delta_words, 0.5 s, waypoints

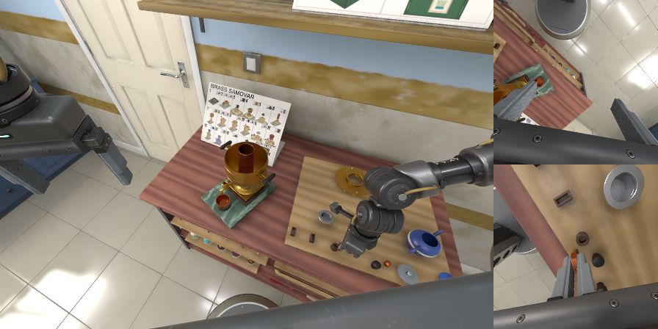R 308 639 203, 0 100 1, 58 -1 81, 7. L -242 234 167, 0 100 0, -99 0 -13, 110. Camera 1537, 0 77 64, 100 0 0

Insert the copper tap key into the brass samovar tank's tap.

R left 180 up 66 away 73 cw 4 close 7 L left 1 away 1 tipaway 0
